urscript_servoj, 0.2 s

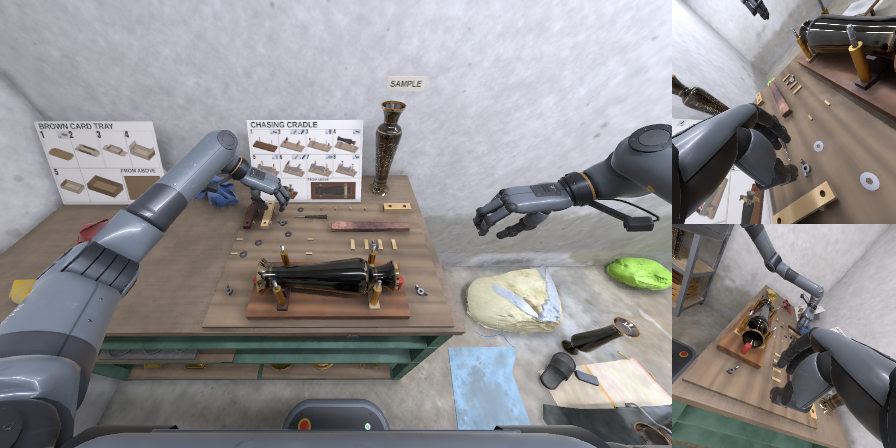R joints 0 91 6 103 139 -75 -71, 461 -353 222, 5 23 -97, 17 96 24, 30, tips 17 24 123, 26 70 125, 6 70 125, -13 40 66. L joints 50 45 -32 73 94 -80 -68, 654 199 119, 10 -4 -99, 1 100 -4, 34, tips 16 -22 123, 26 -72 125, 6 -72 124, -13 -40 66. Torso joints 626. Base. Head 0 47. Camera 130 0 600, 68 0 -73, 0 -100 0
servoj([0.0030, 1.5800, 0.1033, 1.8063, 2.4251, -1.3163, -1.2312]) # right
rq_move(175) # right
set_thumb([0.017, 0.024, 0.123]) # right
set_index([0.026, 0.070, 0.125]) # right
set_middle([0.006, 0.070, 0.125]) # right
set_ring([-0.013, 0.040, 0.066]) # right
servoj([0.8807, 0.7805, -0.5633, 1.2737, 1.6447, -1.4044, -1.1849]) # left
rq_move(166) # left
set_thumb([0.016, -0.022, 0.123]) # left
set_index([0.026, -0.072, 0.125]) # left
set_middle([0.006, -0.072, 0.124]) # left
set_ring([-0.013, -0.040, 0.066]) # left
set_torso([0.626])
set_base([0.000, 0.000, 0.0000])
set_head([0.0012, 0.8213])

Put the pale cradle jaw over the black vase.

servoj([0.0012, 1.5804, 0.1049, 1.8062, 2.4260, -1.3168, -1.2318]) # right
rq_move(174) # right
set_ring([-0.013, 0.041, 0.066]) # right
servoj([0.9214, 0.7547, -0.5601, 1.1096, 1.6397, -1.4192, -1.3165]) # left
rq_move(165) # left
set_thumb([0.016, -0.021, 0.124]) # left
set_middle([0.006, -0.071, 0.124]) # left
set_base([0.000, 0.000, -0.0001])
